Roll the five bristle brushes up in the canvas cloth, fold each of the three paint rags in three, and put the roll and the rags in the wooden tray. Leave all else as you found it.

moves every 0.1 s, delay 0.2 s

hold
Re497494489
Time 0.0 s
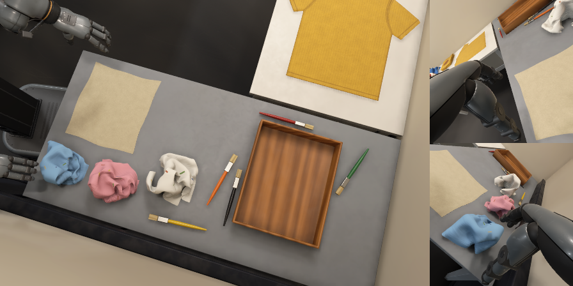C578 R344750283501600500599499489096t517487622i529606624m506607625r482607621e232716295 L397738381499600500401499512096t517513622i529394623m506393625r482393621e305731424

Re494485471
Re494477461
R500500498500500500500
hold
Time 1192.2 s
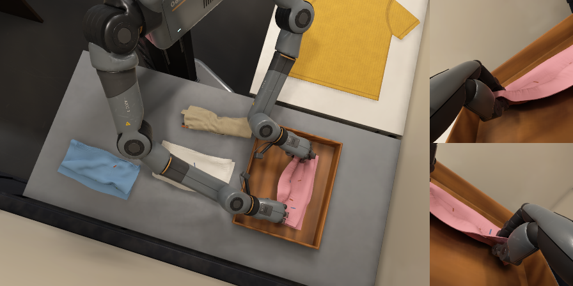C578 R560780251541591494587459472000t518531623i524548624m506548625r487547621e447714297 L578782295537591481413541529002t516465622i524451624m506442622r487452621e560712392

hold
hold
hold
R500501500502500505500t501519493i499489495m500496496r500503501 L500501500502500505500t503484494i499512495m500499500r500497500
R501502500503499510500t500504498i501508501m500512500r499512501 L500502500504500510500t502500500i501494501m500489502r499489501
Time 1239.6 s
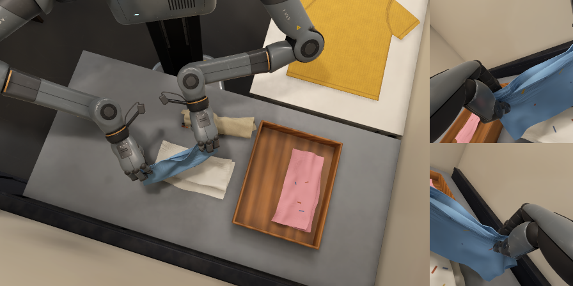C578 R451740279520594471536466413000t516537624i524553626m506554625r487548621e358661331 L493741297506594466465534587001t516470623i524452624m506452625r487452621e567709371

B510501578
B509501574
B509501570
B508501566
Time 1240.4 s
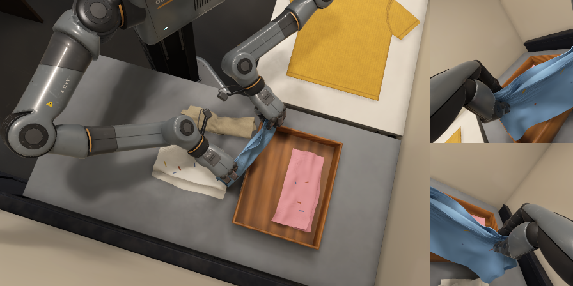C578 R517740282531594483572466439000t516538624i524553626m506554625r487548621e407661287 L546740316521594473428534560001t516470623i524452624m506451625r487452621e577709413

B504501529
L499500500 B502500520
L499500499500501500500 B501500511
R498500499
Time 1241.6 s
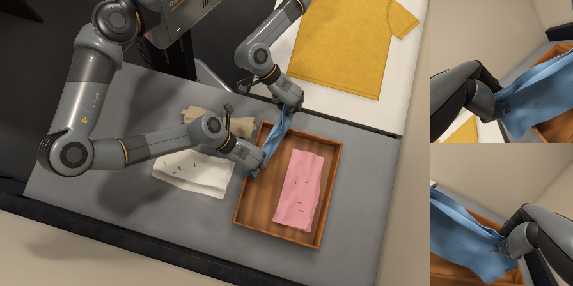C578 R535740288533594488579466450000t516538624i524553626m506554625r487548621e425661278 L559740326525594476421534550001t516470623i524452624m506451625r487452621e577709426

hold
hold
R504500495500499500500 L503500496500499500500
R510500489500498499500 L507500491500498499500
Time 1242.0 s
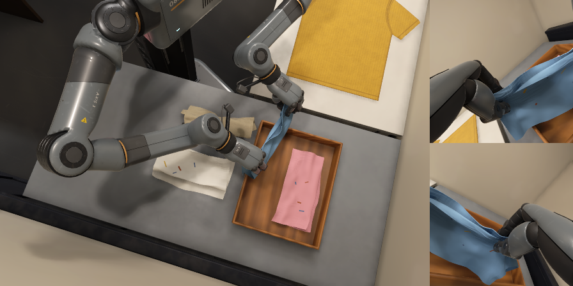C578 R535740288533594488579466450000t516538624i524553626m506554625r487548621e425661278 L559740326525594476421534550001t516470623i524452624m506451625r487452621e577709426

R517500481500496499500 L512500484499496499500
R523501473499495499500 L517500478499495499500
R527501469499494499500e516503497 L519500474499494498500e498499477
R529500468499493498500e518505497 L520500472499494498500e498498475
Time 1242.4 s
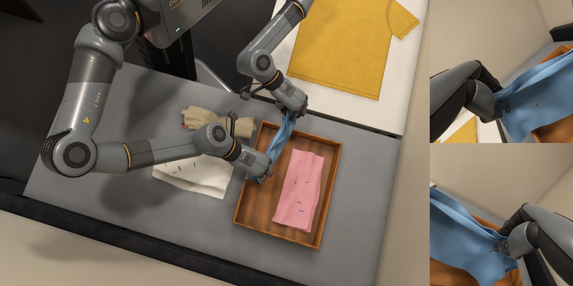C578 R540740282534593489581465454000t516538624i524553626m506554625r487548621e427662277 L563741321527593476419535547001t516470623i524452624m506451625r487452621e576710423

R529500468499494498500 L521501473499494498500e497498476
R529500468499494498500 L521500474499494498500e496497477
R529501470499494498500 L522500475499494498500e497496478
R529502473499495497500 L524502476498495497500e497495481
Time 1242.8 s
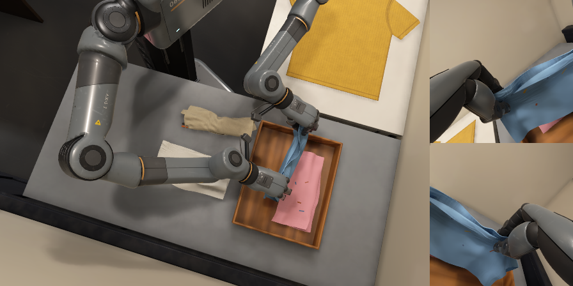C578 R553740268537592491584462462000t516538624i524553626m506554625r487548621e434664276 L572741309532592478416538538001t516470623i524452624m506451625r487452621e575709413

R530504475499497497500 L526503478498497497500e498495484
R531504477498497497500 L527503479498497497500e499494485
R531504478498497496500 L527504481498497497500
R529505478499498496500 L526504481499498496500
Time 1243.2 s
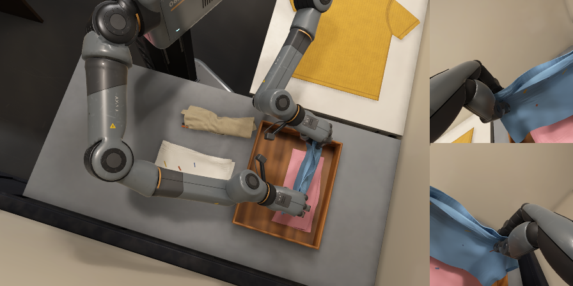C578 R567741256541591492585458468000t516538624i524553626m506554625r487548621e443674276 L583742299537591479415542532001t516470623i524452624m506451625r487452621e573707404

R525508481499498497500 L524505483499498496500
R522510485498499497500 L521508486498499497500
R517513490498500497500 L518511491498500497500
R513514494499500497500 L513513495499500497500
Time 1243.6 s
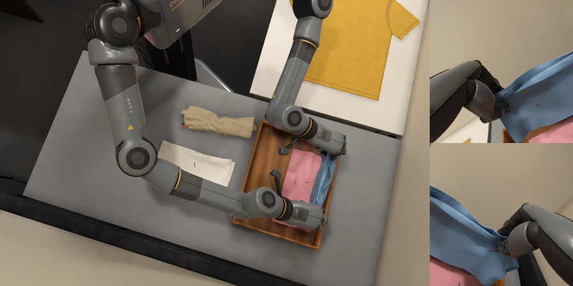C578 R580744248546588492584454472000t516538624i524553626m506554625r487548621e454688282 L594744291542588479416546528001t516470623i524452624m506451625r487452621e572705397

R508511497 L509511498
R504508499499500499500 L505508499499500499500
R502504499 L502504500
hold
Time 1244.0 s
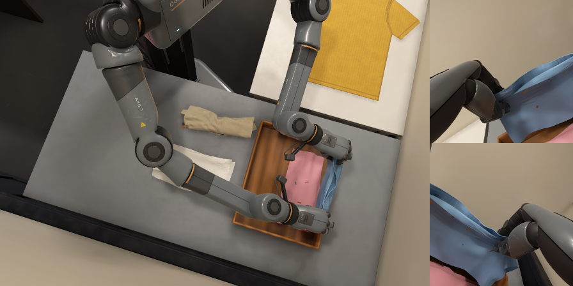C578 R585749245549587492583451473000t516538624i524553626m506554625r487548621e463699289 L599749288544587478417549527001t516470623i524452624m506451625r487452621e570706394

hold
hold
hold
L500500500
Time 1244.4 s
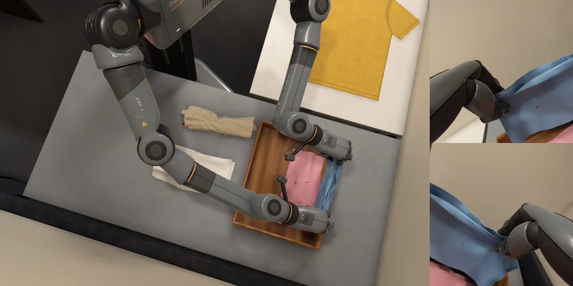C578 R585750245549587491583450473000t516538624i524553626m506554625r487548621e464700291 L599750288545586478418550527001t516470623i524452624m506451625r487452621e570706394

hold
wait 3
R500502500 L500502501
R500504500500500499500 L501505500500500499500e500498499
R501507500 L501508500
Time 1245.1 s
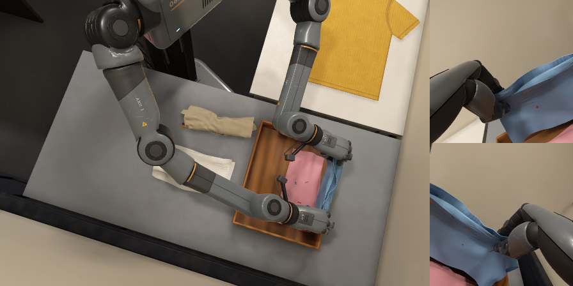C578 R585750245549587491583450473000t516538624i524553626m506554625r487548621e464700291 L599750288545587478418550527001t516470623i524452624m506451625r487452621e570706394

R501510499 L502509500500500499500
R501511500500500499500 L501511500
R501511500 L501511500
R500511500 L501511501
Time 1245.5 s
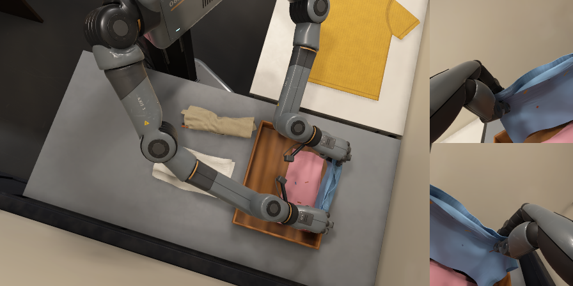C578 R586753245550586491582450473000t516538624i524553626m506554625r487548621e466703293 L600753288546586478418551527001t516470623i524452624m506451625r487452621e569706394

R500510500 L500510500
R499509500 L500510500
R499509500 L499509501
R498509501 L498509501
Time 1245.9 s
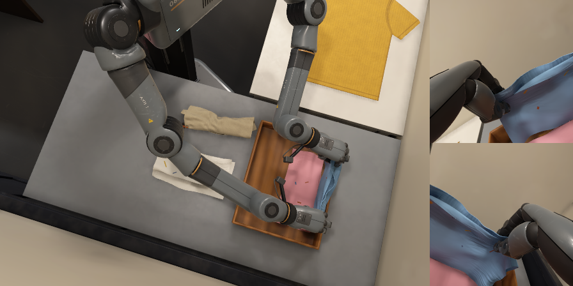C578 R586757245551586491582449473000t516538624i524553626m506554625r487548621e469706297 L600757288546586478418551527001t516470623i524452624m506451625r487452621e567707393

R497508501 L497508501
R495507502 L495507502
R493505503500500501500 L493506503
R491505503 L492505503500500501500
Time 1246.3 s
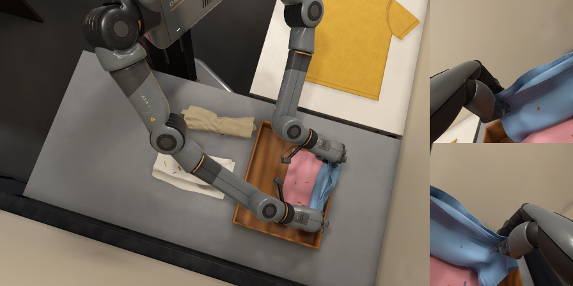C578 R586761245551586491582449473000t516538624i524553626m506554625r487548621e471708300 L600762288546586478418551527001t516470623i524452624m506451625r487452621e566708392

R491505503500500501500 L492505503
R492506502 L492506503500500501500
R492507503 L492506503
R492506503501500501500 L492507503501500501500
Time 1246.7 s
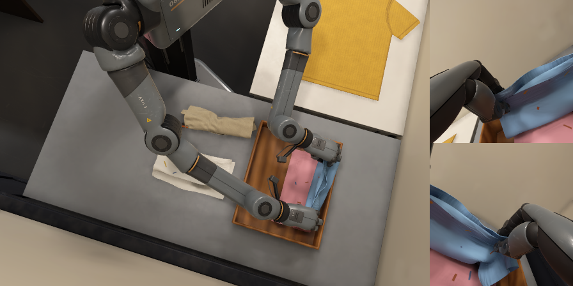C578 R582764246550586491582450473000t516538624i524553626m506554625r487548621e467709299 L596765289545586478418550527001t516470623i524452624m506451625r487452621e565710393

R492506502 L492507503e500501500
R493506502500500501500 L493505503
R495504502 L496503502
L498502501500500501500
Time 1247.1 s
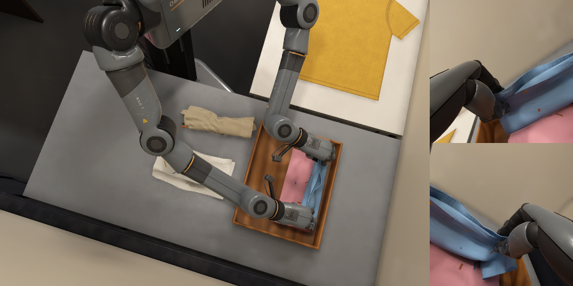C578 R579767247549587492583451472000t516538624i524553626m506554625r487548621e463711299 L593768290544587478417549527001t516470623i524452624m506451625r487452621e564711393

hold
hold
hold
hold
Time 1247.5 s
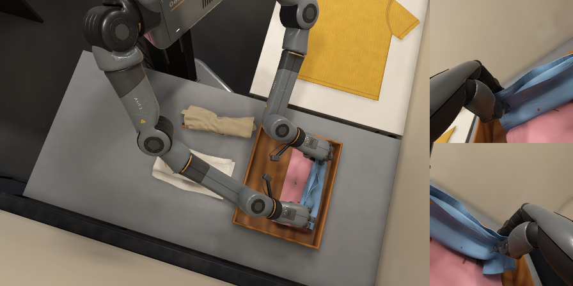C578 R577768248548587491583451473000t516538624i524553626m506554625r487548621e462712299 L591769291544587478417548527001t516470623i524452624m506451625r487452621e563711393

R502497499
R504493499500500499500
R506489499499500497500
R508487499499500497500
R508487500499499497500
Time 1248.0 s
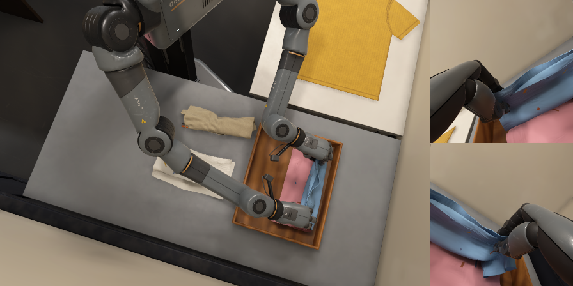C578 R579766248549587491582450473000t516538624i524553626m506554625r487548621e462711299 L591769291544587478417548527001t516470623i524452624m506451625r487452621e563711393

R509487499499500497500
R508489499499500497500
R507492499499500497500
R506494499499500497500
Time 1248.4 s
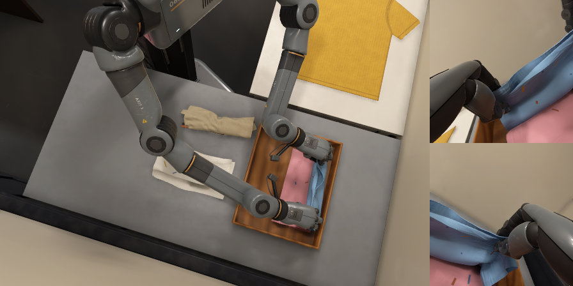C578 R583760247553584490580446474000t516538624i524553626m506554625r487548621e464711299 L591769291544587478417548527001t516470623i524452624m506451625r487452621e564711393

R506495500499500497500
R506495500499500497500
R504497499
hold
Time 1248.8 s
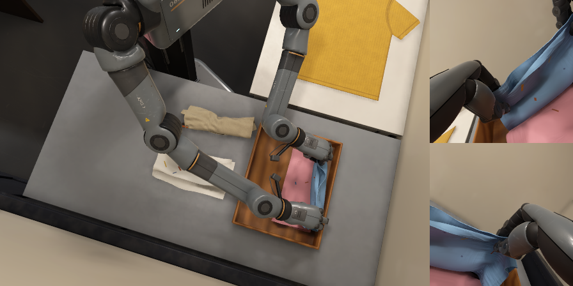C578 R585758247556582489578443475000t516538624i524552626m506554625r487548621e466712301 L591769291544587478417548527001t516470623i524452624m506451625r487452621e564711393

hold
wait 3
R499502500
R497504500
R495506501
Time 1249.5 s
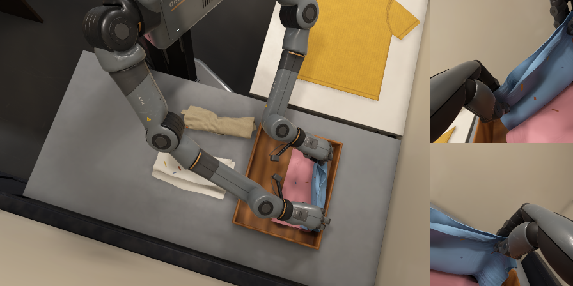C578 R586757247558581489577441475000t516538624i524552626m506554625r487548621e468712302 L591769291544587478417548527001t516470623i524452624m506451625r487452621e564711393

R494507502
R493506502
R491504502500500501500
R490503502
